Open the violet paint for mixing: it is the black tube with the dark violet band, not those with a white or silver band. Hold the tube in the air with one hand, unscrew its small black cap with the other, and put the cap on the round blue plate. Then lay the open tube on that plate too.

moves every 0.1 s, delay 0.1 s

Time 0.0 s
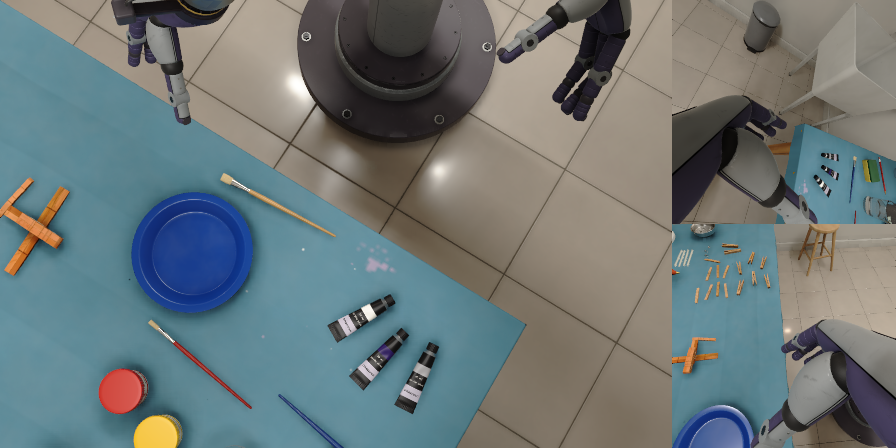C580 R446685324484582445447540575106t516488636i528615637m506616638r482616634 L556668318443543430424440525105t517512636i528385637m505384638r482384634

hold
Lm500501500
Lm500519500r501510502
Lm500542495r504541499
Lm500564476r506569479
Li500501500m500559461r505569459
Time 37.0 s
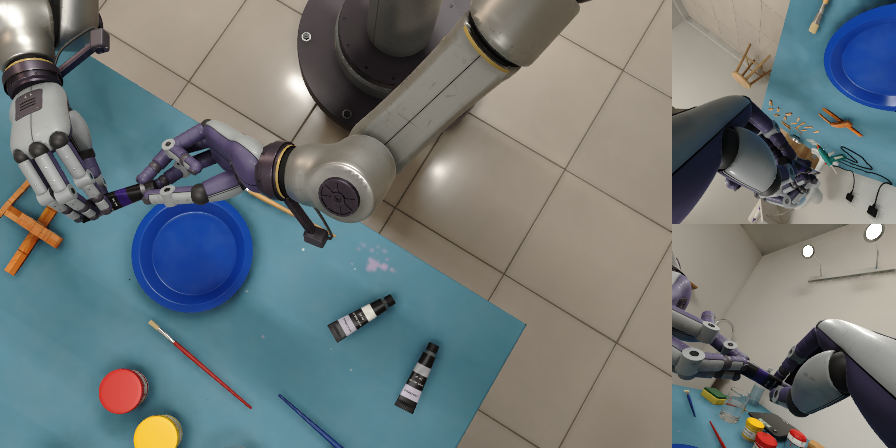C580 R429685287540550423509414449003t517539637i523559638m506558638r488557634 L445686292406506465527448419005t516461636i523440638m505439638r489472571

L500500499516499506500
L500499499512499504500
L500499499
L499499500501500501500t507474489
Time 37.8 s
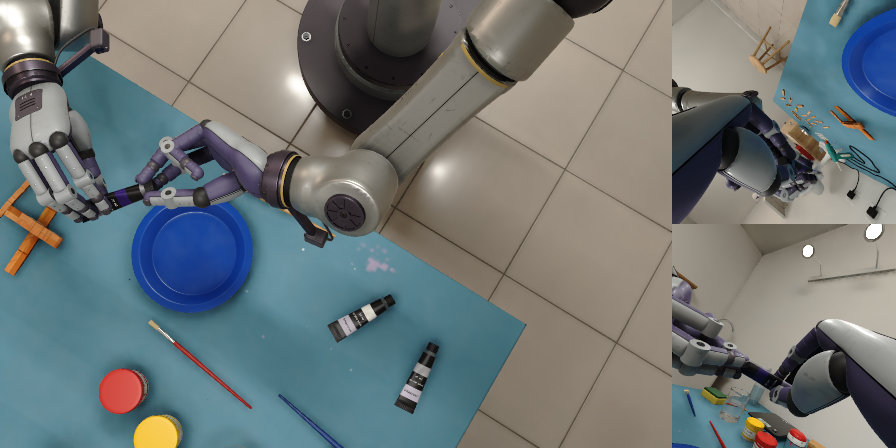C580 R429685287540550423509414449003t517540637i523560638m505558638r488557634 L445686292406506466530463412005t515461636i523441637m505439638r489472571

Rt503523491r500496499 L500500499516498506500
L500500499512499504500
L500500499505500502500t509474490m500517491
hold
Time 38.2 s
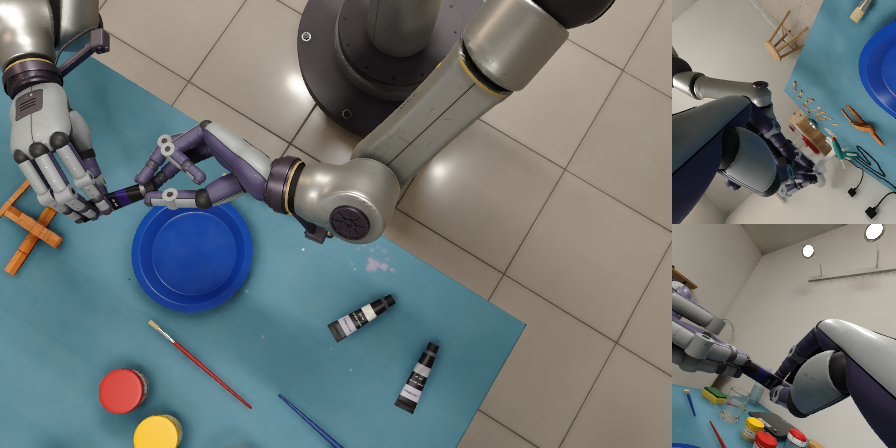C580 R429685287540550423509415449002t517540637i523559638m506558638r488556635 L445686292406506466532479408005t515461636i523442637m506438639r489472571

Lt503475490i499507497m500519490
Rt501524491m500497499r500496498 L500499500t497484494i499506498m500510495
L504499502t498497499i500503499m500500499
L510499503t500506501i500503498m500490504
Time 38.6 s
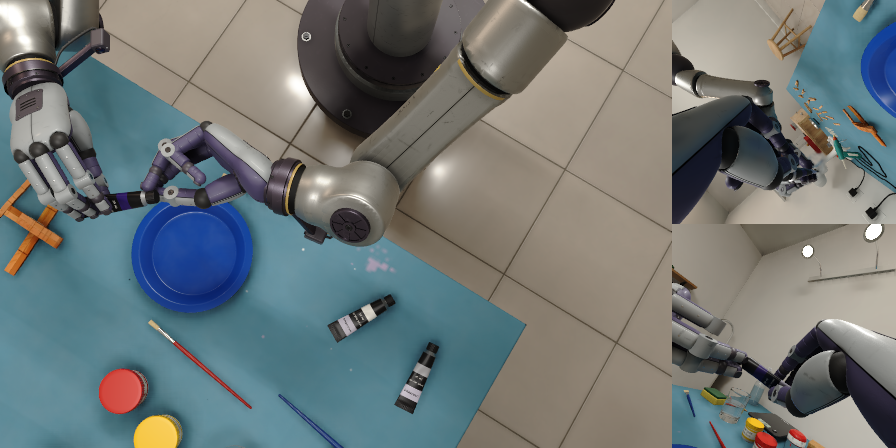C580 R429685287540550423509414449002t519540637i523560638m506556637r488552633 L445686292406506466533480408000t523451633i523442637m505449633r489472571

L512499503t500506501i500503498m500490504
L510499504t499504500i500501498m500493502
L506500503500500500500t498505501i500496500m500493501r500500503
L503501502t496511501i501488501m500489500r500499509
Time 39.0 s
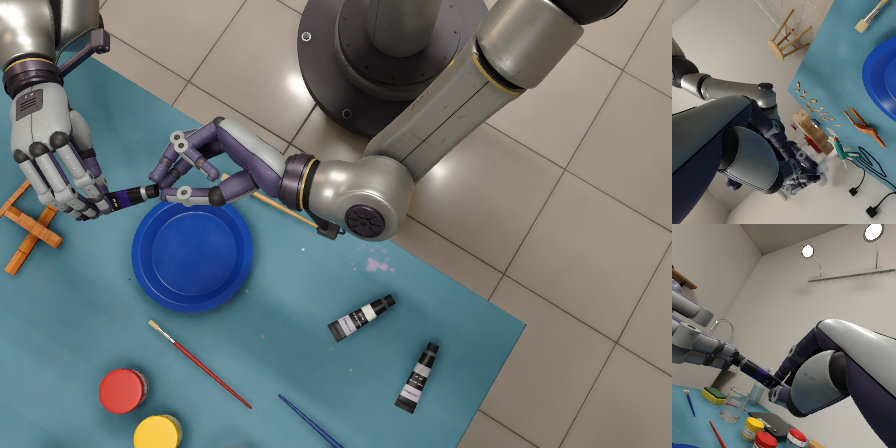C580 R429685287540550423509414449002t518539637i523559638m505556637r488553633 L449685293406506465533480408001t524458635i523443636m505438637r489472571

Lt495514502i501485502m500487500r500499512
Rt500525490i498480490m500499499r500497498 Lt495511501i501487501m500491500r500499512
Li501492501r500498509
hold
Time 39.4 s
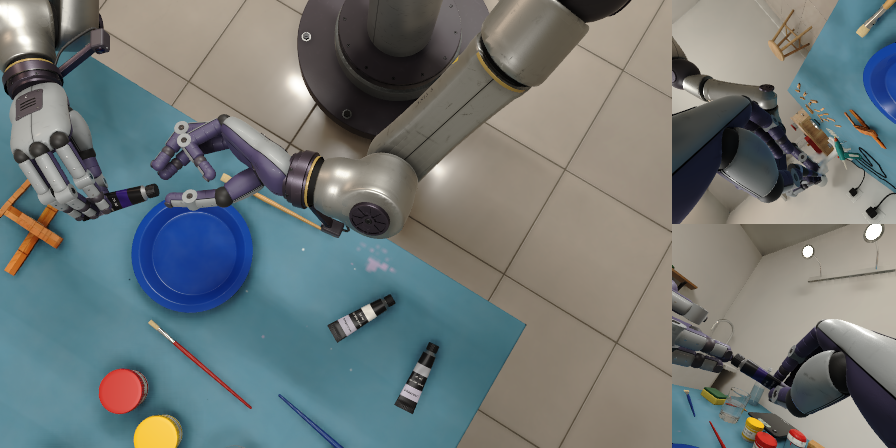C580 R429685287540550423509414449002t518539637i523558638m505557637r488553633 L450686294406506465533480408029t518471636i524427637m506425638r489471584

L500500500497500499500
L500500500484501494500
L500499500471502489500r500500501
L499498501474501488500
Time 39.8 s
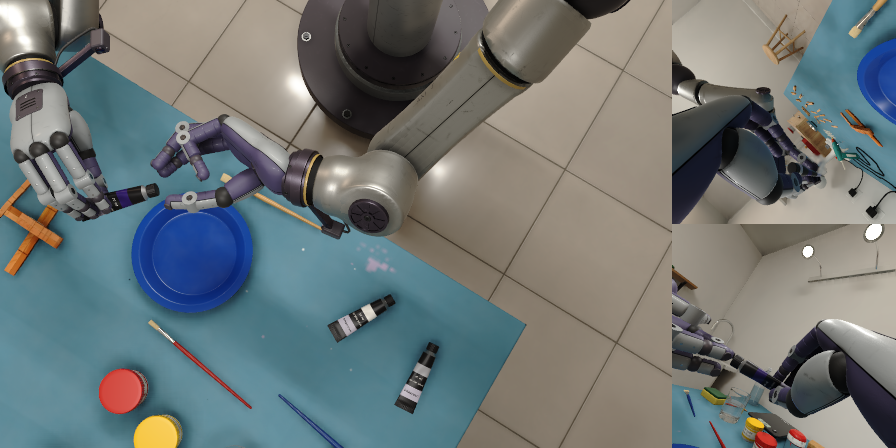C580 R429685287540550423509414449002t517539637i523558638m505557637r488553633 L450685294406505465530463412031t517473636i525425638m506425638r489469587

L499498501483499490500t499500500
L499498502487499491500
L500498503487499491500
L499498503486498491500
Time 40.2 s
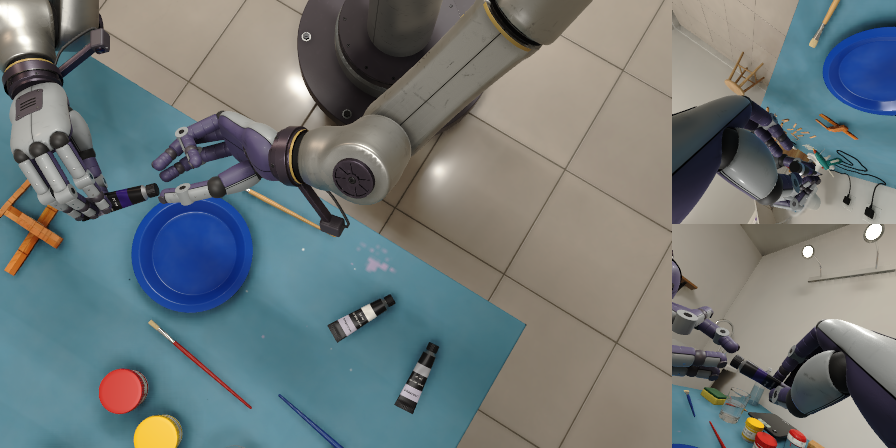C580 R429685287540550423509414449002t517539637i523558638m505557637r488553633 L450685294408509463523437426031t517473636i525425638m505424638r489470588

L499498503486498490500
L499498503486499490500
Rt499525490i498480491m500499500 L499498503487499491500
L499498503487498491500
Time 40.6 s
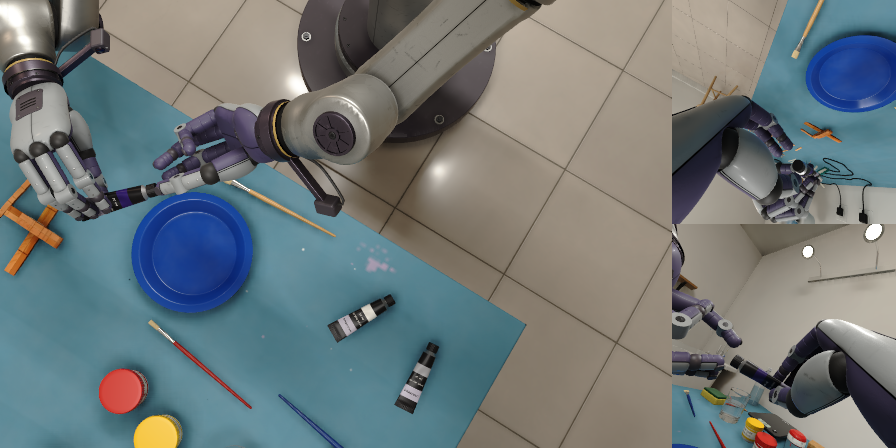C580 R429685287540550423509414449002t517539637i523558638m505557637r488553633 L449684295410514459514420442031t516473636i525425638m506424638r489470588

L498498503487498491500
L499499502488498491500
L498499502490499492500
L493500499493499495500
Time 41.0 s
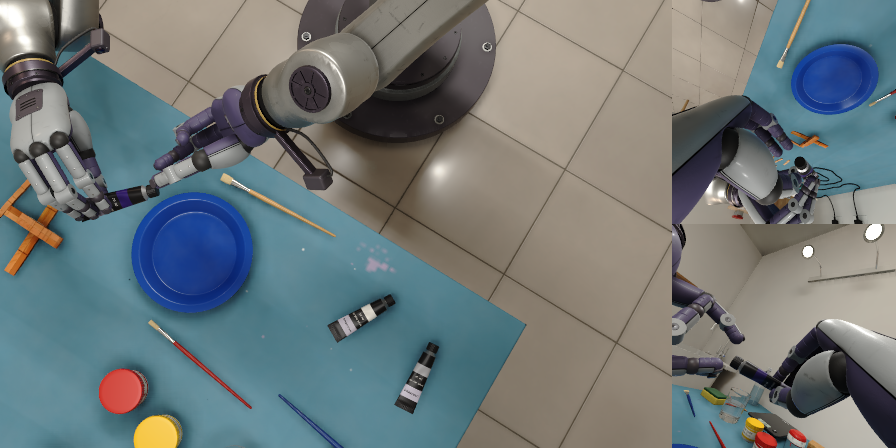C580 R429685287540550423509414449003t517539637i523558638m505557638r488554633 L449684296413517454504409458031t516473636i525425638m505424638r489470588

L489502495496500498500
L491503496
hold
hold
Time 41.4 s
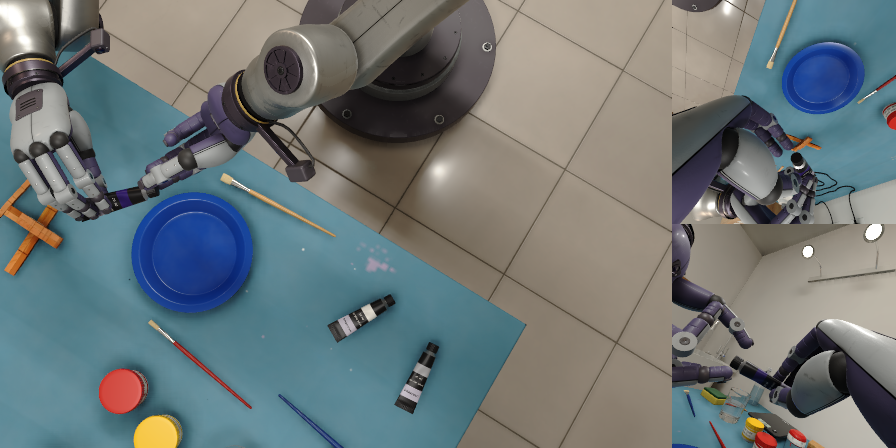C580 R429685287540550423509414449003t517538637i523558638m505557638r488554633 L446684295413517453501407463031t516473636i525425638m505424638r489470588

hold
L497499501t500496500i500505500m500505500
L494498501
Li499505500m500505500
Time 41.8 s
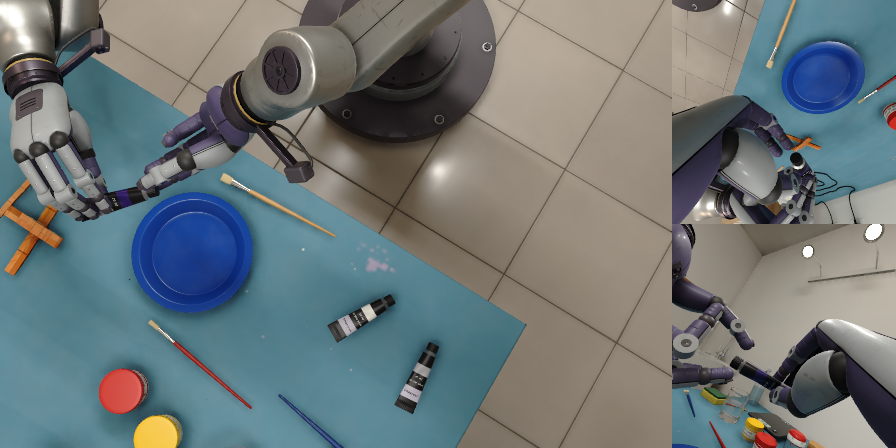C580 R429685287540550423509414449003t517538637i523558638m505557638r488554633 L445684295413517453501407463027t517471636i524427638m506427638r489470588

Lt500497500i499505500m500505500
Li499505500m500505500
Lt500497500i499506500m500505500
Lt500497500i499506500m500505500
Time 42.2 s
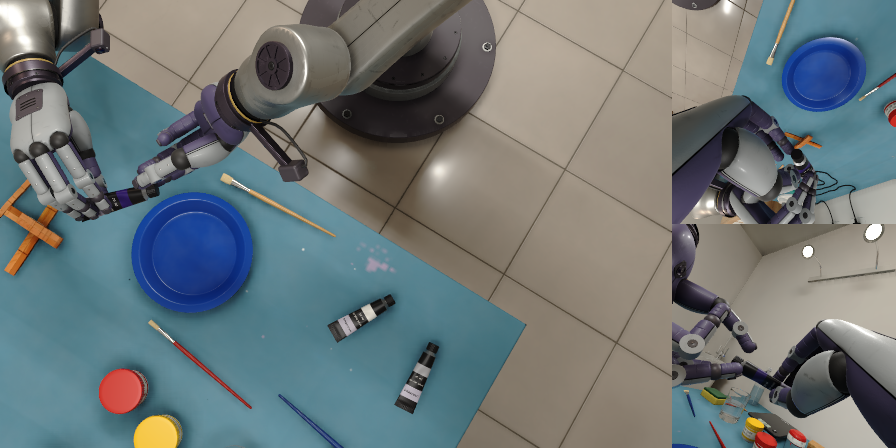C580 R429685287540550423509414449003t517538637i523558638m505557638r488554633 L444684295413517453502407463017t517468636i524434638m506433638r489470588

Ri498481491r500495497 Lt500497500i499506500m500505500
Lt500497500i500501499m500505500
Lt500496500m500505500
Lm500505500
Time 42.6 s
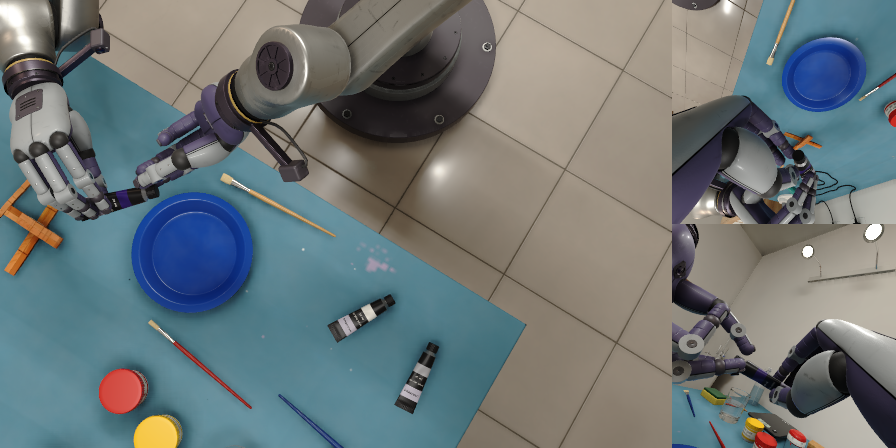C580 R429685287540550423509414449003t517539637i523558638m506557637r488553632 L444684295413517453502407463009t517464636i523437638m505439638r489470588

Lt500496500m500504500
Lt500496500i500499500
Lt500496500
L500500500501499500500t499496500
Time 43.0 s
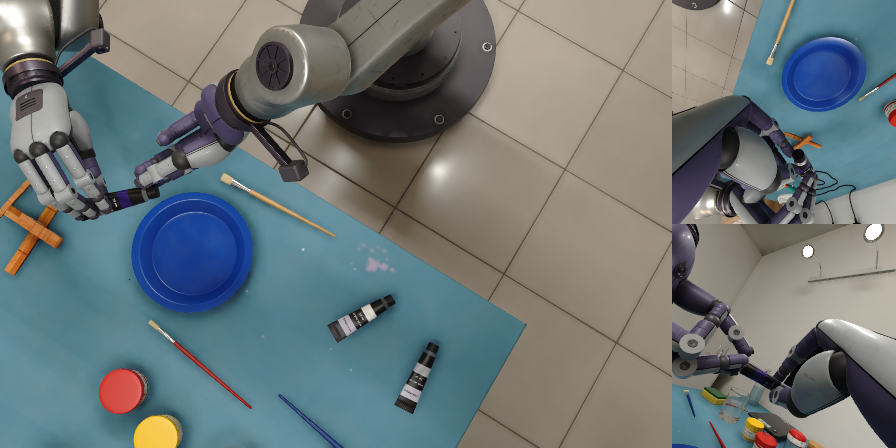C580 R429685287540550423509414449003t517539637i523558638m505557637r488553632 L444684295413517453502407463003t517459636i524436637m505444638r489470588

L500500499504499502500t499496500i500499500
L500500497509498504500t500496500
L501501497514497508500t500498500
L501501499519496511500t501496499i500503500m500503499r500500499
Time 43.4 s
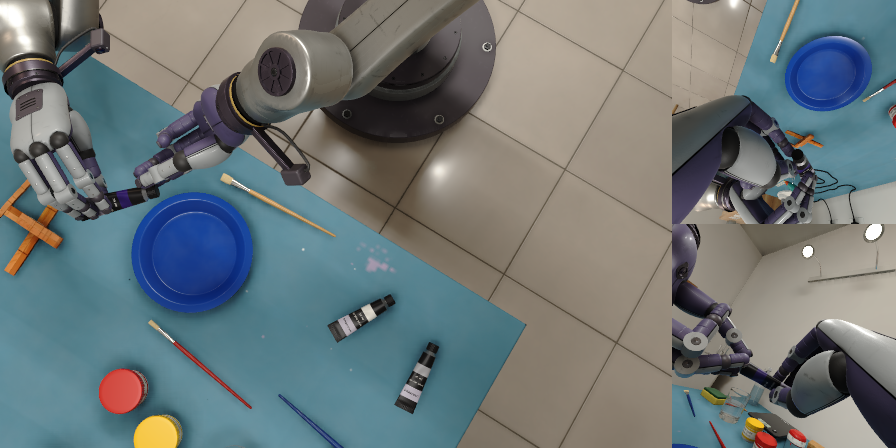C580 R429685287540550423509414449003t517539637i523558638m505557637r488553632 L444684294414518452507411455000t516455637i524435637m506444638r489470588

Rt499525490r500497498 L500501500521496512500t501489496i499507499m500506497r500501495
L500500499519496511500t502481492i499510497m500510495
L500501500512498506500t503480491i499509496m500511494r500501495
L500500500r500501495
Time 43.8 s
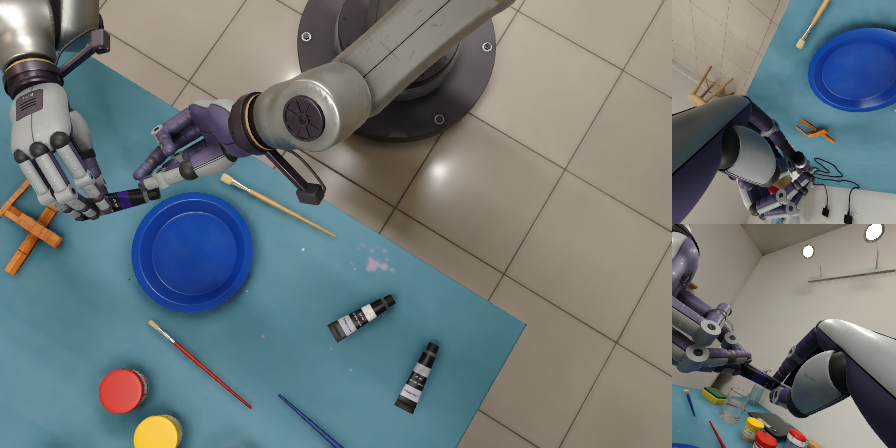C580 R429685287540550423509414449003t516538637i523558638m506557637r488554632 L444684294414518452523430433000t517449635i523441636m506446637r489470584

Lt501489495i500505498m500507496r500501495
Lt501492497i500504499m500504497r500501495
L501500500t501493497i500504499r500501496
L505499502t500500499i500500499m500498499r500500501
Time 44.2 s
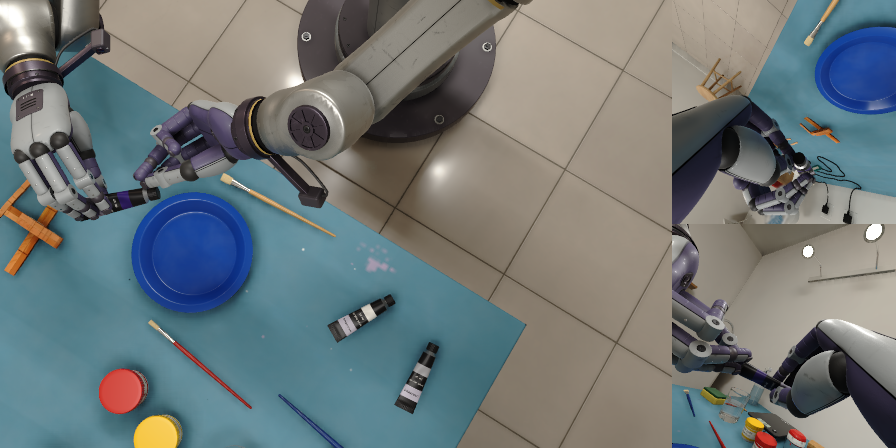C580 R429685287540550423509414449003t516539637i523558638m505557638r488554632 L444684294414518453523431432000t517449634i523439637m506447637r489472578

L509499505t499513502i501492501m500490501r500499507
L510499505t499522503i501487501m500477503r500498510
L509499505t499521503i501488501m500481502r500498509
L506498503t500514501m500488500
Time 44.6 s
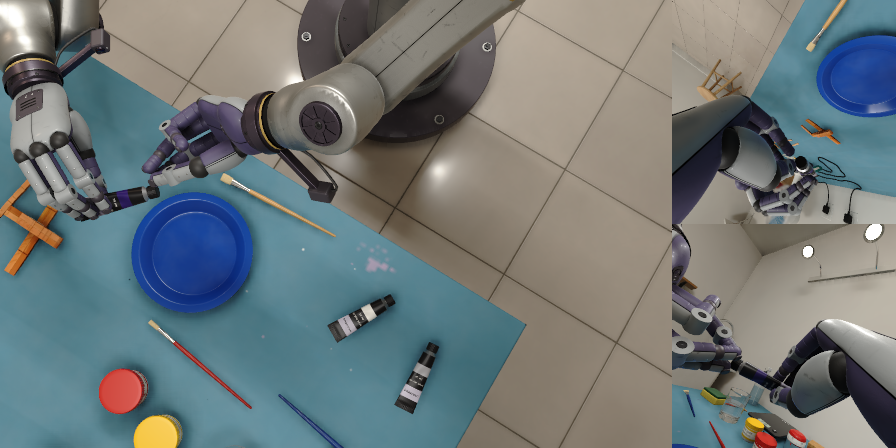C580 R429685287540550423509414449003t516539637i523558638m505557638r488554632 L448684296414518453523431432017t517464637i524429638m505431639r489471585

L503499502t500506500
L501500501i500499500
hold
hold
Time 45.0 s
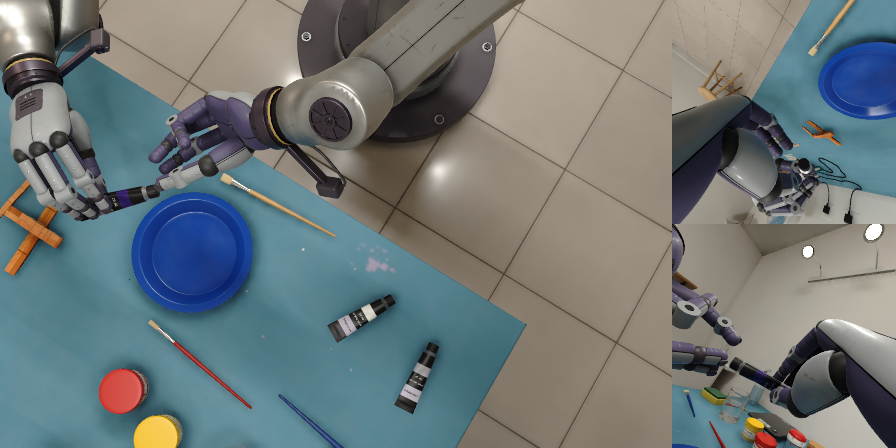C580 R429685287540550423509414449003t516539637i523558638m506557638r488554632 L449683297414518453523431432032t517473637i525424638m506424638r489470588

hold
L500501498495503499500
L501503495490507498500
L502504493487509498500
L502504493486510497500
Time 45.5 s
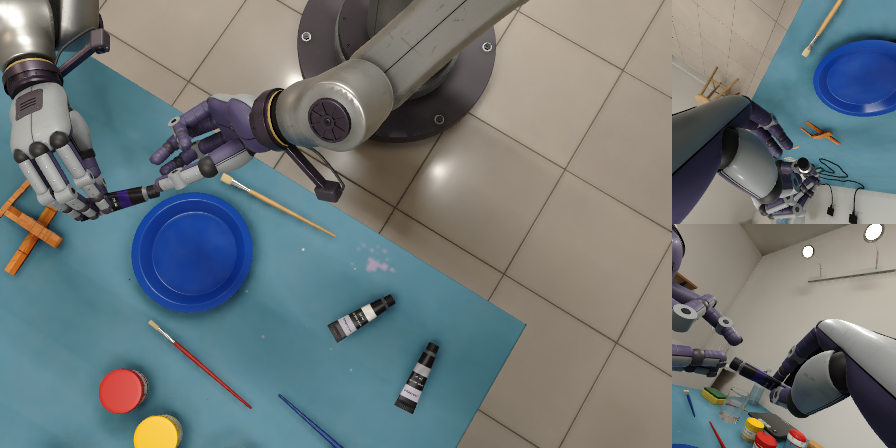C580 R429685287540550423509414449003t516539637i523558638m506557638r488554632 L449684296411515457517424438032t517473637i525424638m505424638r489470588

L501503493485510497500
L501503492486509497500
L501503493487509497500
L500503494489508497500
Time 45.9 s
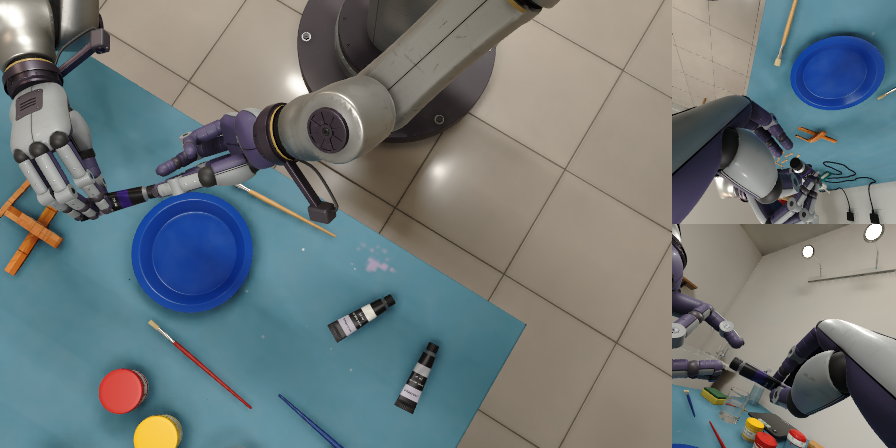C580 R429685287540550423509414449003t516539637i523558638m505557638r488554632 L450685293406511468506412454032t517473637i525424638m506424638r489470588

L494502495492505498500
L488502495496503499500
L491501497498501500500
L497501498
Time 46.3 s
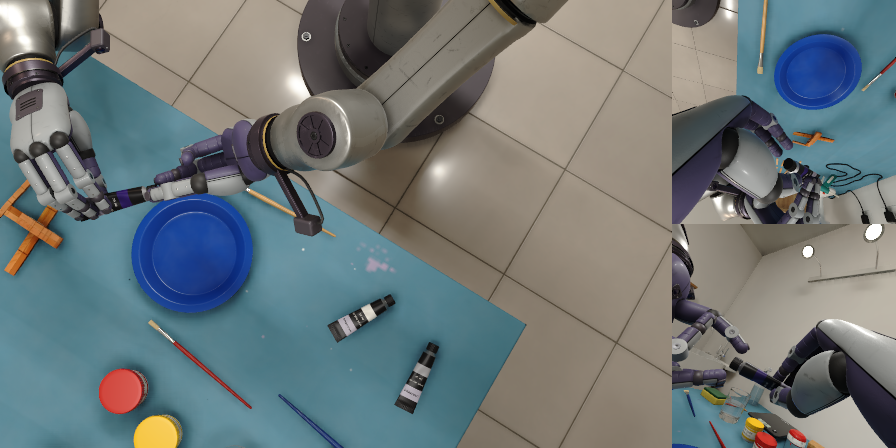C580 R429685287540550423509414449003t516539637i523558638m505557638r488554632 L446686291404511473500407462032t517473637i525424638m506424638r489470588

hold
hold
Li501494500m500494500
Li501490501
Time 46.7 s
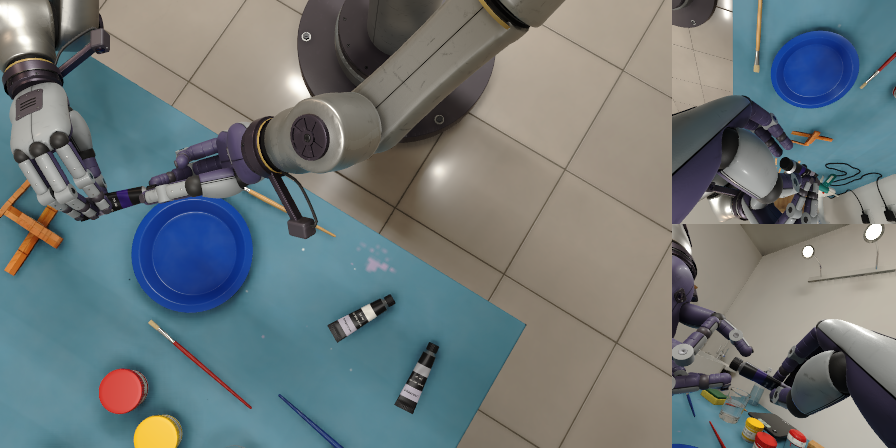C580 R429685287540550423509414449003t516539637i523558638m505557638r488554632 L446686291404510473501407463033t517473637i525423638m505423638r489470588

Li501490501m500494500
Li501490501m500494500
Li501490500m500494500
Li501490500
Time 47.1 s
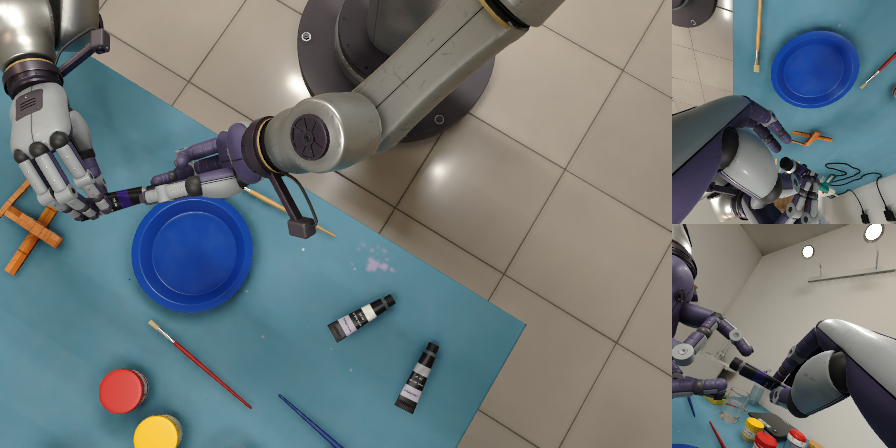C580 R429685287540550423509414449003t516539637i523558638m505557638r488554632 L446686291404510473501407463044t517473637i526410639m505415638r489470588

Li501492500
Li501495500m500499500
Li500496500
Li500496500
Li500496500
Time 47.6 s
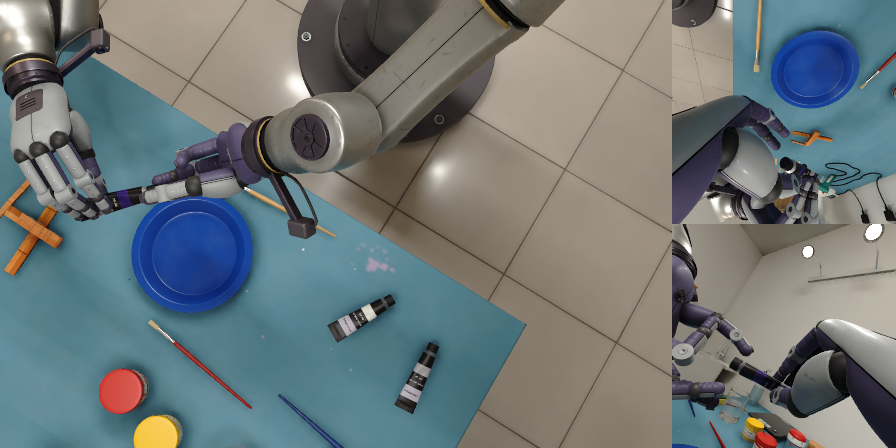C580 R429685287540550423509414449003t516539637i523558638m505557638r488554632 L446686291404510473501407463051t517473637i527399639m505412638r489470588

Li500496500
L499499500i500496500
L498493500502501499500i500497500
L496486500503502497500i500496500
L496482498504502496500i500496499
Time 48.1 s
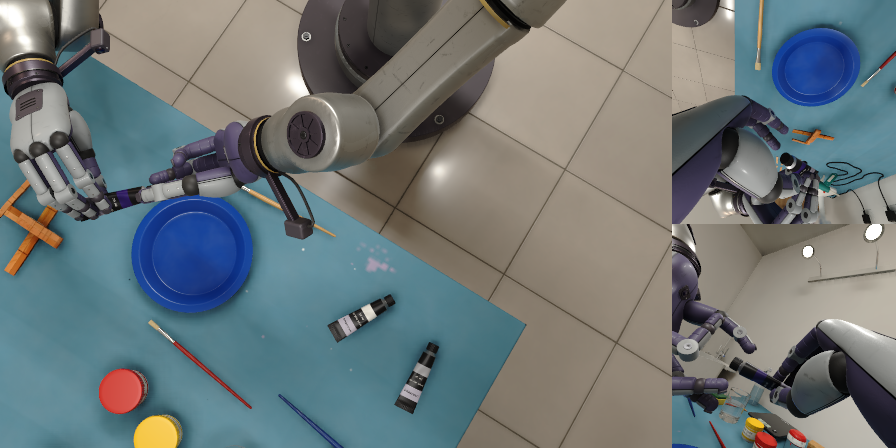C580 R429685287540550423509414449003t516539637i523558638m505557638r488554632 L445683291404512474499408461053t516473637i528394639m506412638r489470588

L496481497505502496500i501495499
L497484494505501497500i501495499
L497488491505501497500i500497500
L499493491504501498500i500497499
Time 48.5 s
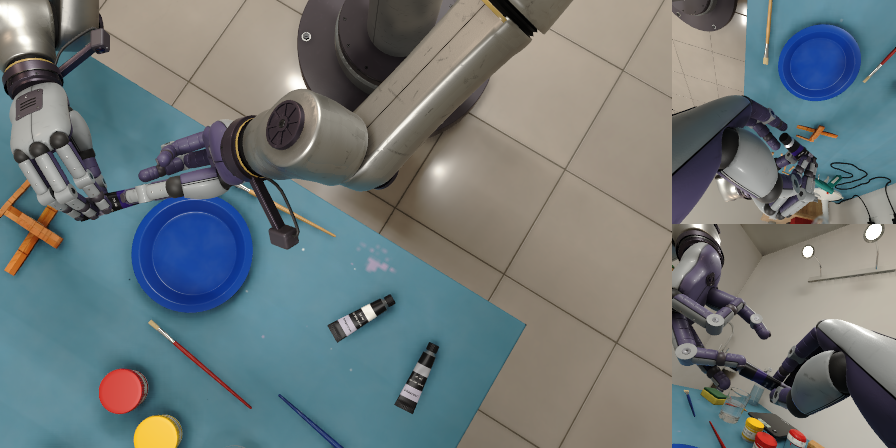C580 R429685287540550423509414449003t516539637i523558638m506557638r488554632 L444677289405519477493411455056t516473637i528388638m506412638r489470588

L500496492503501499500i501494498
L500498495
hold
hold
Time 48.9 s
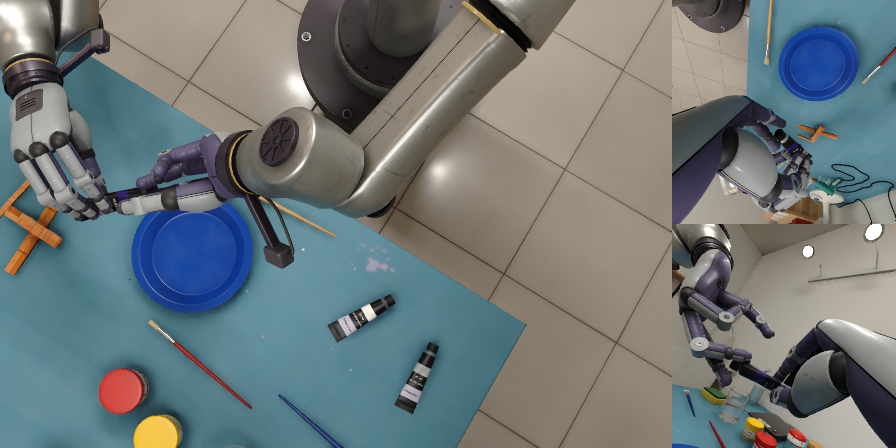C580 R429685287540550423509414449003t516539637i523558638m506557638r488554632 L444676286405521479492413452059t516473637i529382636m506412638r489470588

hold
Lm500506500
hold
Lm500506500
Lm500506500
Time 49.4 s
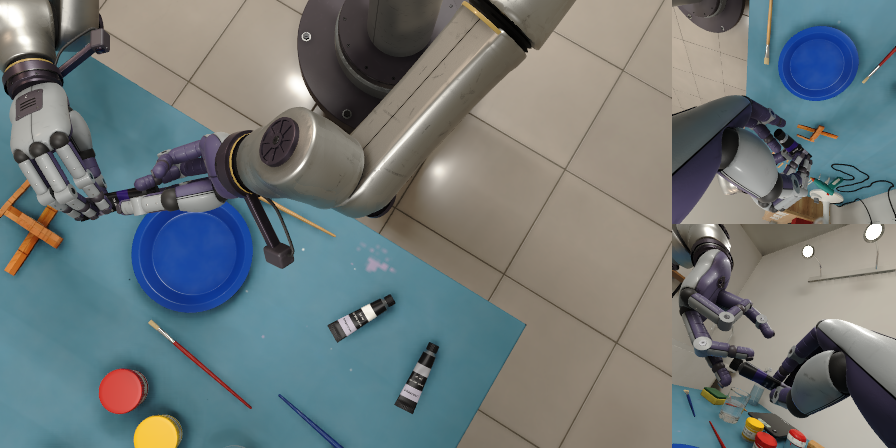C580 R429685287540550423509414449003t516539637i523558638m505557638r488554632 L444676286405521479492413452056t516473637i529382636m505418638r489470588

Rm500499500r500497499 Lm500505500
hold
hold
hold
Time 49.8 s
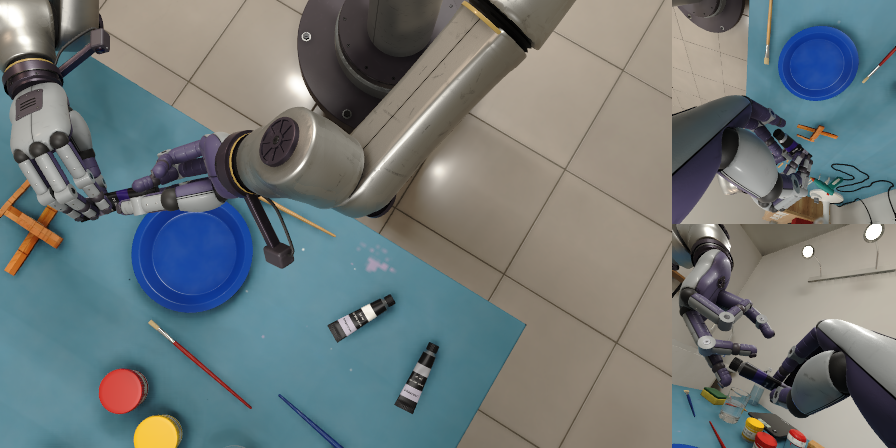C580 R429685287540550423509414449003t516539637i523558638m506558638r488555633 L444676286405521479492413452054t516473637i529382636m506423638r489470588

hold
L500505501501501498500
Rr500495498 L501509501501502497500
L501507500501501497500
hold
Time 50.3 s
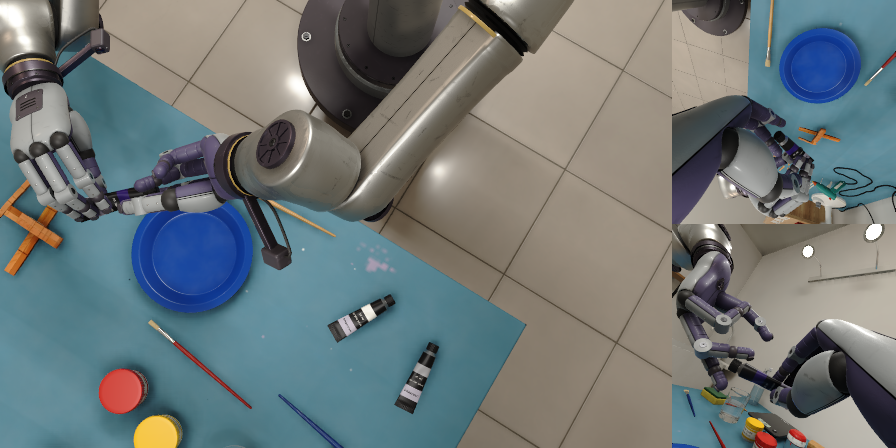C580 R429685287540550423509414449003t516538637i523557638m506558638r488555633 L444678287405524481488413451053t516473637i529382636m505424638r489470588

L500500500500500500500
hold
L500500500m500499501
Lm500498501
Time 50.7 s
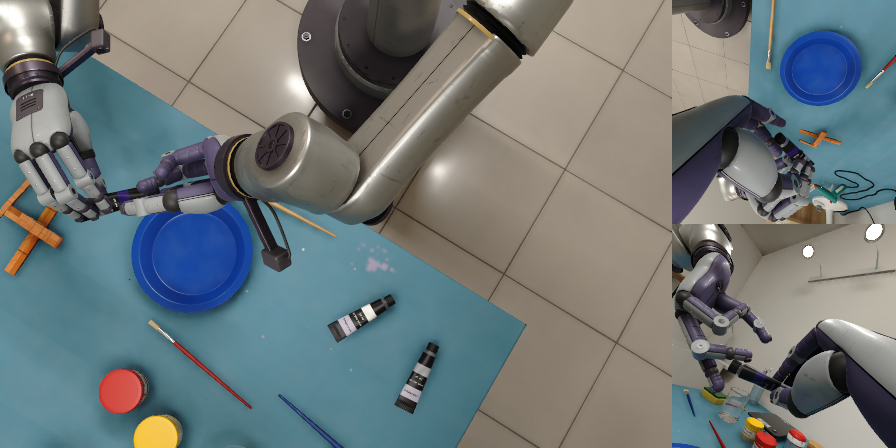C580 R429685287540550423509414449003t516538637i523557638m506558638r488555633 L444678287405524481488414451054t516473637i529382636m506423638r489470588

Li500502501
hold
Lm500498500
hold
Rt502525490i499482492r501494497 Lm500498499
L500501500m500499499
hold
Lm500500501
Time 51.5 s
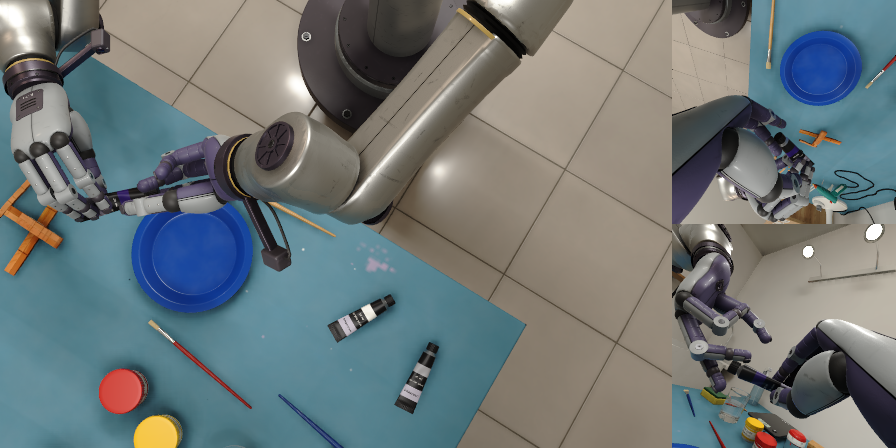C580 R429685287540550423509414449003t516538637i523557638m505558638r488555633 L444678287405524480488414451053t516473637i529384637m506423637r489470588

Lm500500502
Lm500501502
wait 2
L499498500m500499500
L499496500m500498499
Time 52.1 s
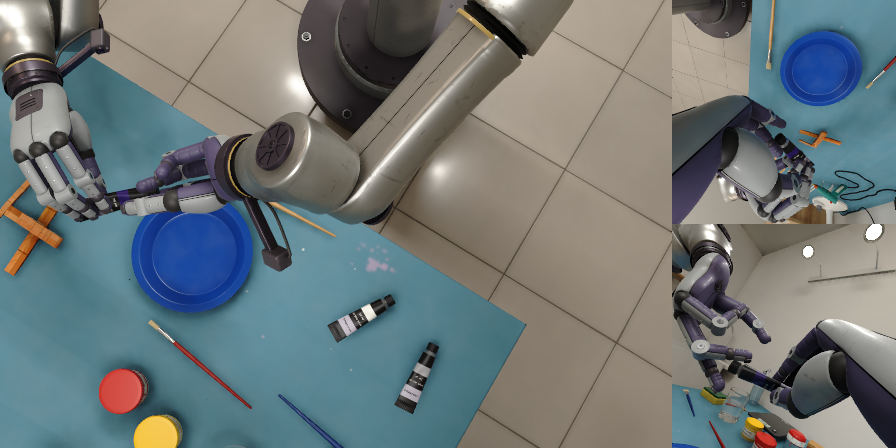C580 R429685287540550423509414449003t516538637i523557638m506558638r488555633 L444678287405524481488414451052t516473637i529384637m505424639r489470588

Lm500496498
hold
Lm500500499
Lm500502501
Li500497499
Li500499500
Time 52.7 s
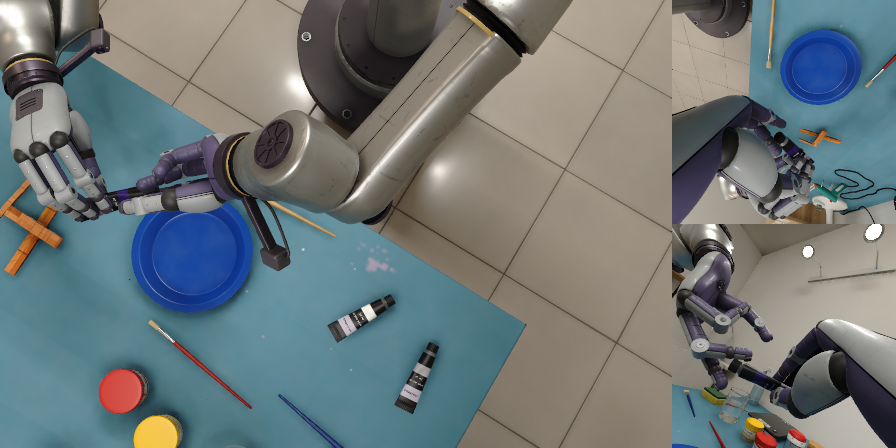C580 R429685287540550423509414449003t516538637i523557638m505558638r488555633 L444677287405524481488413451053t516473637i529383636m506423638r489470588

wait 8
Lt500498500i500497499m500503500r500504499
Li500501500
Lr500504500
Li500504501r500502502
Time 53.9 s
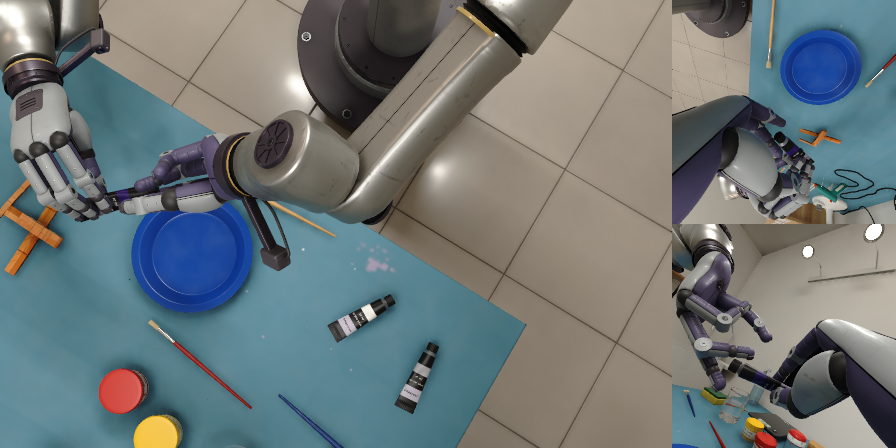C580 R429685287540550423509414449003t516538637i523557638m505558638r488555633 L444677287405524481488413451049t517471637i529384637m505426638r490474588

Li499506502
Rt503526490i499483492 Li499507502
hold
hold
Li500502500
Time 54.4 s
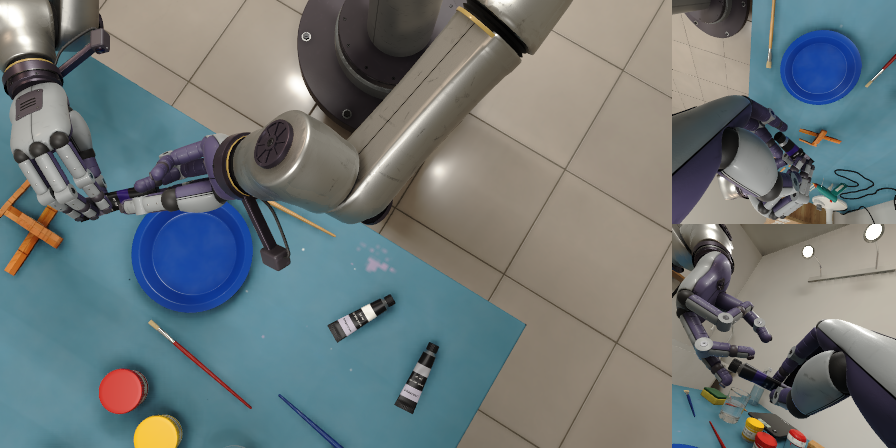C580 R429685287540550423509414449003t516538637i523557638m506557638r488554633 L444677287405524481488413451046t517471637i528392639m505426638r490474590

Li500502500
Li500503500
Li500504500
Li500501500
Li499507501
Li499508501
